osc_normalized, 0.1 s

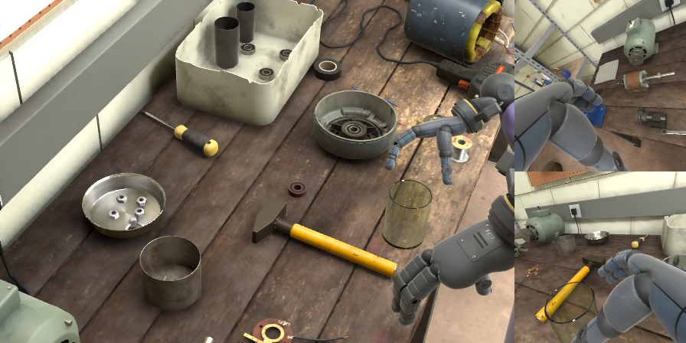R 157 -531 116, 49 55 -68, 77 -64 4, 83, tips 17 -12 104, 26 92 107, 7 92 107. L 405 -83 375, 0 0 -100, -100 0 0, 83, tips 17 11 104, 26 -92 107, 7 -92 107. Camera 828 417 1110, -27 -69 -67, -94 33 3

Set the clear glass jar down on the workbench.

[-0.029, -0.035, 0.093, 0.000, 0.000, 0.000, -1.00, 0.000, 0.000, 0.000, 0.000, 0.000, 0.000, 0.000, 0.000, 0.000, 0.000, 0.000, 0.000, 0.000, 0.000, 0.000, -1.00, 0.000, 0.000, 0.000, 0.000, 0.000, 0.000, 0.000, 0.000, 0.000]
